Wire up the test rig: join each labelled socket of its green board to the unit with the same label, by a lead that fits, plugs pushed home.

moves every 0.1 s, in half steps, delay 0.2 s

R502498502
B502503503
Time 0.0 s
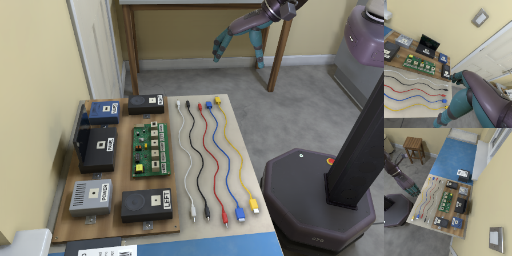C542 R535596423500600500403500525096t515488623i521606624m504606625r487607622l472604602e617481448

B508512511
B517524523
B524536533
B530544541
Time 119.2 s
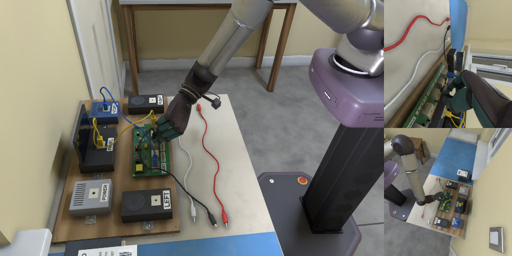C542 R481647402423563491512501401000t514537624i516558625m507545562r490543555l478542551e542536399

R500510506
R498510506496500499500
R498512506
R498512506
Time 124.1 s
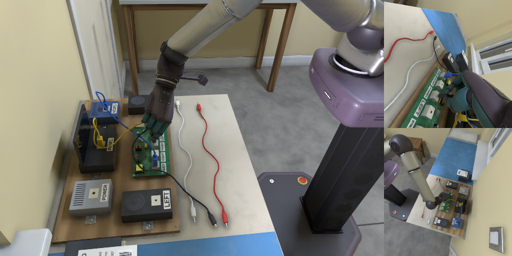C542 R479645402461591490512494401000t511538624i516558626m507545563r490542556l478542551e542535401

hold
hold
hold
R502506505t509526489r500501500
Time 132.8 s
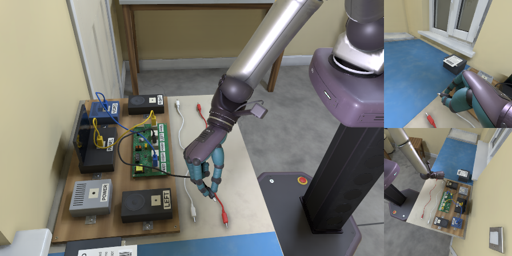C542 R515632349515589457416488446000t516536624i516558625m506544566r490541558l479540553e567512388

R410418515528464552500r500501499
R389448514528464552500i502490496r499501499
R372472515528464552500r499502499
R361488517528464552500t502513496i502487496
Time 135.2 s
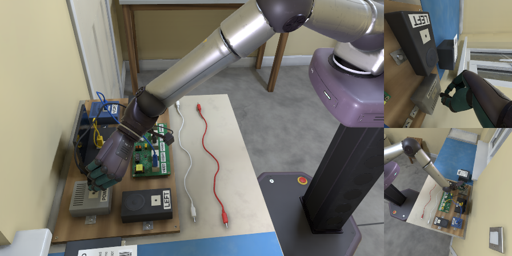C542 R448643357425565488512496401001t516536625i516558625m506545562r490543556l478542551e544546386

hold
R504504501502500507500
R506508502504500514500
R508512501504500514500
R506510502
R502508501501500504500
R498504499
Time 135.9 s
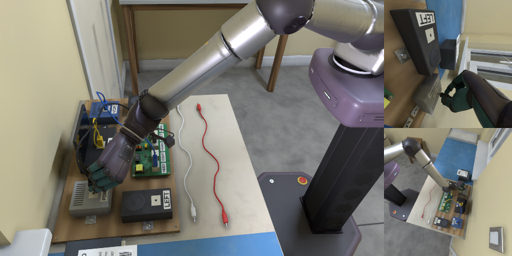C542 R448644357422561489512498401001t516536625i516558625m506545562r490543556l478542551e544547385

R496502499
hold
R500502500
R502504501
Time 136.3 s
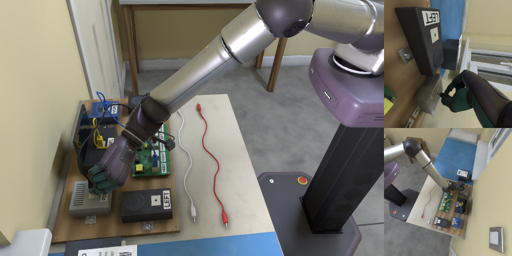C542 R448645357421560490512499401001t516536625i516558625m506545562r490543556l478542551e544548385

R502506501
R503508503t503512496i502489496m500500501
R503508503t503515495i502486495
Rt504517494i503484494
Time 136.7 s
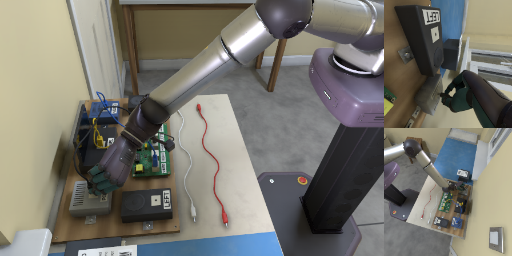C542 R448645357421560490512499401001t516536625i516558625m506545562r490543556l478542551e544549385

Rt504518493i503482493
Rt505520492i504480492
Rt505521491i504479491
hold
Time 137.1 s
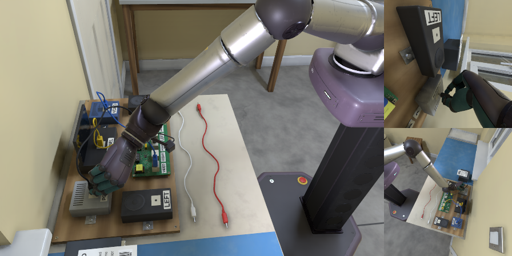C542 R448646357420560489512499401000t515537624i516558625m507545563r490543556l478542551e544549385

Rt504520492i500477489
hold
hold
Rt506520492i502479491
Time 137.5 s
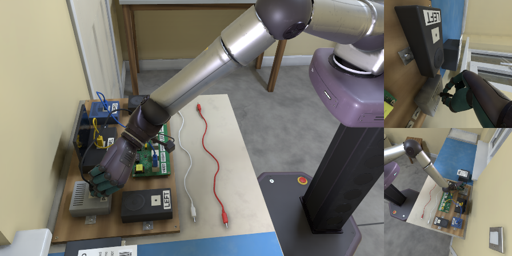C542 R448646356420560489512498401000t517538624i521558626m507545563r490543556l478542551e544549385

Rt506522491i503478490
R504504506498500499500t506523490i503477489
R506506506494500498500
R506508506
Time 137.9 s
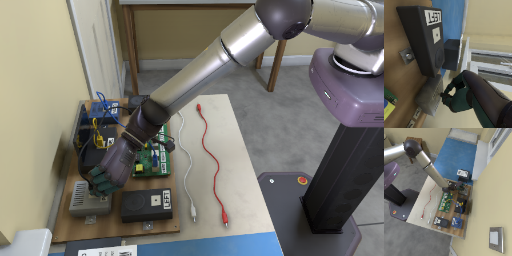C542 R448646357421560489512499401000t516537624i517558625m507545563r490543556l478542551e544549385

R504510506494500498500
R502510505
R501512504496500499500
R500514506
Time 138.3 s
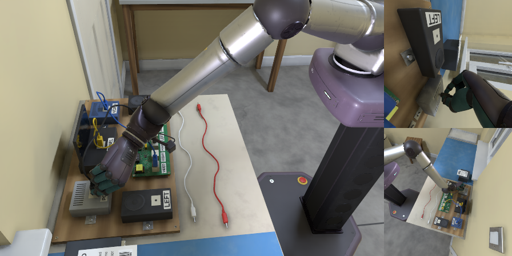C542 R448646357421560488512496401000t516538624i517558625m507545563r490543556l478542551e543549386

R500514506496502499500
hold
R501512504t508522491i503476489
hold
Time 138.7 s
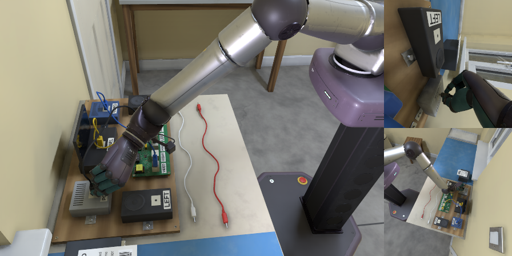C542 R448647357421559486512493401000t515538624i517559625m507545563r490543556l478542551e542550386

hold
hold
R501506504t506514495i502484494
R501502504t501503499i500496499
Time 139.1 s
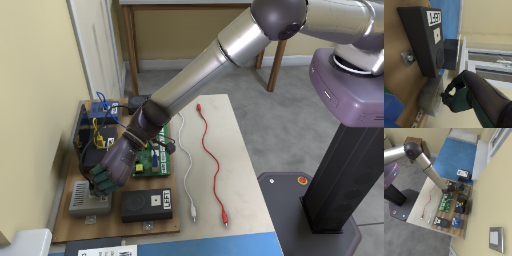C542 R448647357421559486512492401000t515538624i517559625m507545563r490543556l478542551e542551386

Rt500499500i500502500
R501500504501500496500t500497500i500503500
R499494502501498484500t500496500i500503500
R496482499505496468500e499496502
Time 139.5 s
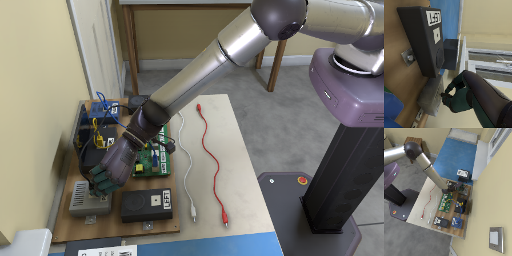C542 R448647357421560486512493401001t514537624i516560625m507545563r490543556l478542551e542550387

R491474497507496449500t500497500
R486474497509496437500t501497500m500501503r500499502l500500503
R485476499510498436500m500499507r500498506l501498505
R489480502510498442500m500499504r500499504l500499503
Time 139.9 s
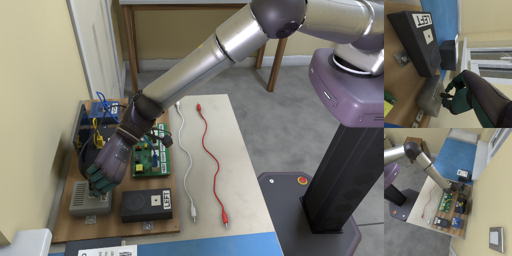C542 R447646357431571486512493401006t514533624i516563625m507545563r490543556l478542551e542550387

R495486502507500460500i499500500m500498506r501497504l501498505
R499492502505500479500r500498504
Rm500499505
Rt500499501m500500502r500500502l500500502
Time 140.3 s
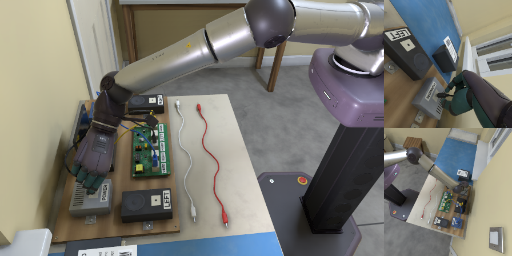C542 R446643357458590490512494401008t515531624i516563626m507544569r490541561l478540555e539556390

Rm500500502r500500502
hold
Rr500501501
Rt500503500i501497500r500501501
Rt500506500i501494500
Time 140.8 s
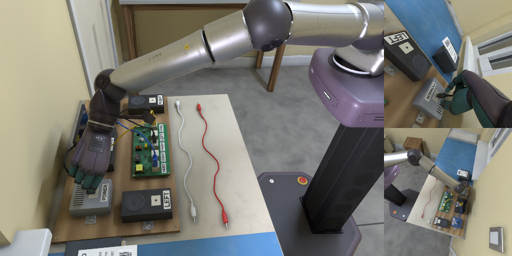C542 R446643356462592491512495401009t515530625i515564626m507543574r490540565l478539559e539557390

Rt500506500
Rt500506500i500494500
Rt500502499i500497499
Rt501514495i502486495m500500499r500500498l501500499
Rt503525490i505475489m500500497r500500497l501500497
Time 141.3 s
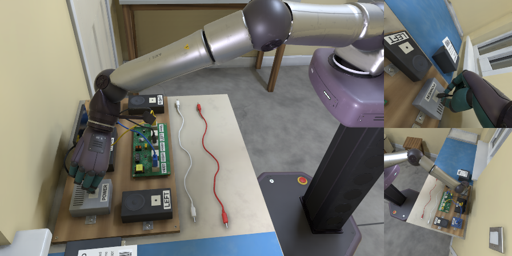C542 R446643356462592491512495401002t515535625i516559626m507543574r490540566l478539559e539557390

Rt503531487i506471486
Rm500500497r500500497
Rm500500497r500500497l500500498
Rm500500497l500500498
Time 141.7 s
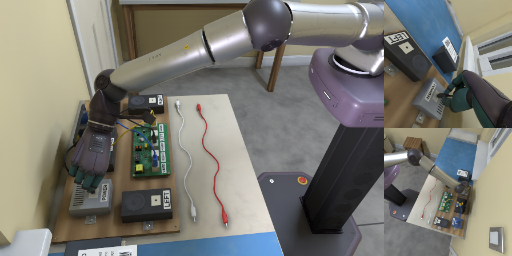C542 R446643356462592491512495401000t515536624i516557625m507543571r490540563l479540557e539557390

Rm500500497r500500497l500501498
hold
Rm500500497r500501497l500501498
hold
R503500503
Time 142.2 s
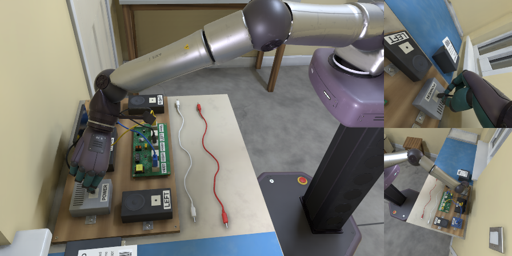C542 R446643356462592491512495401000t515537625i516557625m507544566r490541558l478541553e539557390

R503502503m500501498r500501498l500501498
R504508506
R506512506
R506516508m500501498r499502499
R506520508
R504522508
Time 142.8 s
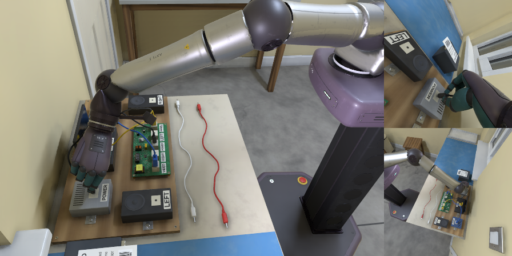C542 R446643357461592490512494401000t514537624i516558626m507545564r490542556l478542551e539557390

R506526508
R505526510
R503522510
hold
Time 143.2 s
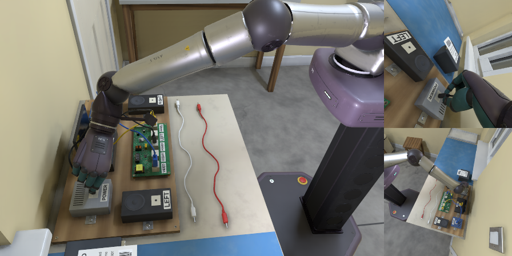C542 R447645357461592490512494401000t512537624i516557625m507545562r490543556l478542551e538558390

hold
R504508508
R504500508t506523490i505476489m500499502r500499501l500500501
R504498508t504509496i502490496m500497504r500499502l500500503
Rt503495500i500504500m499499509r500498505l501498504
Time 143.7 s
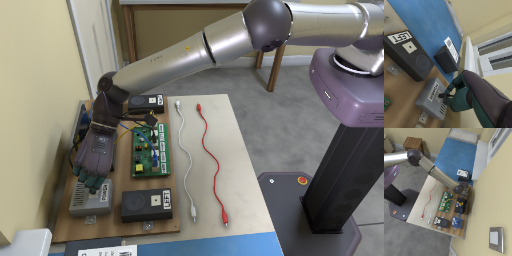C542 R447645357461592490512494401000t512538624i516558626m507545562r490543556l478542551e538558390

Rt503491501i500507500m499499509r500498509l501497507
Rt503490501i499507500l501498505
Rt501494500l500499504
Rt500498500i499501500m500500502r500500503
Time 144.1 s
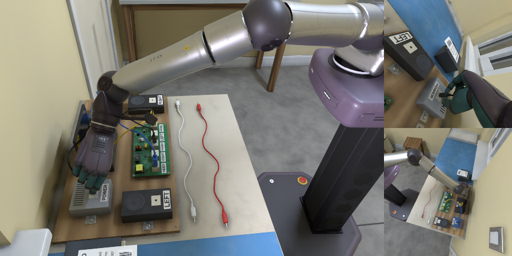C542 R447645358462592491512495401006t515532624i516563626m506543572r490540563l478539557e539557390

hold
Ri500499500r500500501
Rt500501500l501500500
Rr500500499
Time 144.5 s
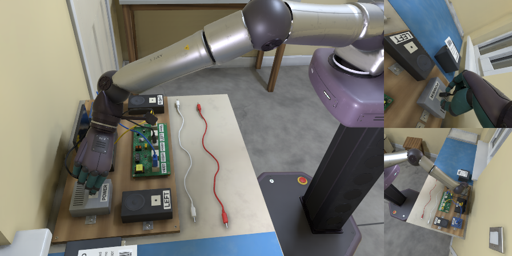C542 R447645358462592491512495401011t515528624i515566626m506543574r490540567l478539559e539557390

R501496503
R508490503
R518478504500498500500
R529458508503494497500
R538434513508490494500
R545410522514482490500
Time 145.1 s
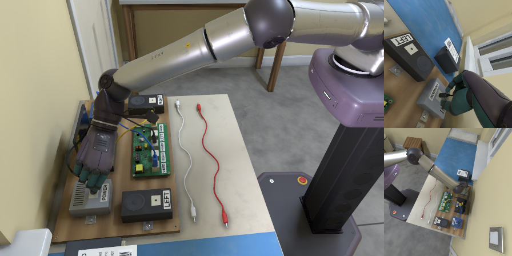C542 R448643358462592491512495401010t515529624i515565626m506543574r490540566l479539559e539556390

R546392531517476487500
R548382540520468484500
R546382550526464481500
R550394564529462478500
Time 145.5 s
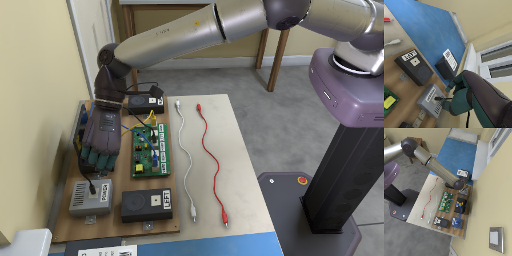C542 R456629362467594494522501403010t515529624i515565626m506543574r490540566l479539559e543545388

R555414580531460477500
R565442601531458477500
R572466616531456477500
R578484631532456475500
